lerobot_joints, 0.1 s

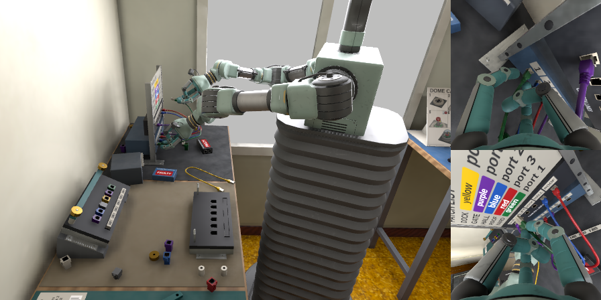R joints 57 41 -56 94 78 -49 -165, 670 -130 227, 63 59 -51, -38 -33 -86, 15, tips 0 28 100, 8 4 147, -9 5 147. L joints 76 -8 -117 56 62 -89 -48, 682 1 70, 72 34 -61, 61 12 79, 28, tips 0 -29 102, 18 -11 146, -15 -7 146. Torso joints 474. Base. Camera 42 1024 697, 29 -83 -48, -93 -35 5
{"right_j1.pos": 57.4, "right_j2.pos": 40.6, "right_j3.pos": -55.8, "right_j4.pos": 93.9, "right_j5.pos": 78.3, "right_j6.pos": -49.3, "right_j7.pos": -165.3, "right_grip.pos": 11, "right_thumb_x.pos": 0.0, "right_thumb_y.pos": 27.7, "right_thumb_z.pos": 100.0, "right_index_x.pos": 8.2, "right_index_y.pos": 4.3, "right_index_z.pos": 146.5, "right_middle_x.pos": -8.8, "right_middle_y.pos": 4.6, "right_middle_z.pos": 146.7, "left_j1.pos": 75.8, "left_j2.pos": -8.3, "left_j3.pos": -116.7, "left_j4.pos": 55.8, "left_j5.pos": 62.3, "left_j6.pos": -89.1, "left_j7.pos": -47.9, "left_grip.pos": 20, "left_thumb_x.pos": 0.0, "left_thumb_y.pos": -28.9, "left_thumb_z.pos": 102.1, "left_index_x.pos": 17.9, "left_index_y.pos": -10.6, "left_index_z.pos": 146.3, "left_middle_x.pos": -14.7, "left_middle_y.pos": -6.8, "left_middle_z.pos": 145.6, "t1.pos": 473.8, "forward.pos": 0.0, "left.pos": 0.0, "turn_left.pos": 0.0}

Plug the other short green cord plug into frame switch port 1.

{"right_j1.pos": 57.4, "right_j2.pos": 40.6, "right_j3.pos": -55.8, "right_j4.pos": 93.8, "right_j5.pos": 78.4, "right_j6.pos": -49.3, "right_j7.pos": -165.4, "right_grip.pos": 13, "right_thumb_x.pos": 0.0, "right_thumb_y.pos": 27.7, "right_thumb_z.pos": 99.4, "right_index_x.pos": -11.4, "right_index_y.pos": 3.3, "right_index_z.pos": 136.2, "right_middle_x.pos": 11.0, "right_middle_y.pos": 2.8, "right_middle_z.pos": 136.3, "left_j1.pos": 76.2, "left_j2.pos": -8.2, "left_j3.pos": -116.4, "left_j4.pos": 57.3, "left_j5.pos": 63.2, "left_j6.pos": -90.7, "left_j7.pos": -47.1, "left_grip.pos": 22, "left_thumb_x.pos": 0.0, "left_thumb_y.pos": -28.5, "left_thumb_z.pos": 102.3, "left_index_x.pos": 18.0, "left_index_y.pos": -10.8, "left_index_z.pos": 146.2, "left_middle_x.pos": -18.0, "left_middle_y.pos": -10.0, "left_middle_z.pos": 147.0, "t1.pos": 473.7, "forward.pos": 0.2, "left.pos": 0.1, "turn_left.pos": 0.0}
